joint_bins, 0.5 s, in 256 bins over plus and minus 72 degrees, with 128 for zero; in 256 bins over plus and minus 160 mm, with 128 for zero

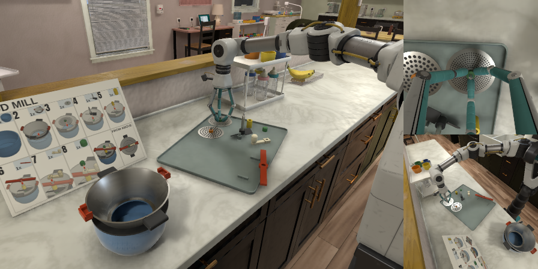R joints 94 35 -113 43 -72 77 -75, 706 -338 18, 0 0 -100, -17 -99 0, 13, tips 0 -12 199, 11 6 199, -11 7 199. Torso joints 402. Base. Camera 24 437 504, 63 -61 -48, -69 -72 2

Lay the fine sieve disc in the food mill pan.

130 128 128 129 128 130 128 1 128 128 128 128 128 128 128 128 128 128 128 128 128
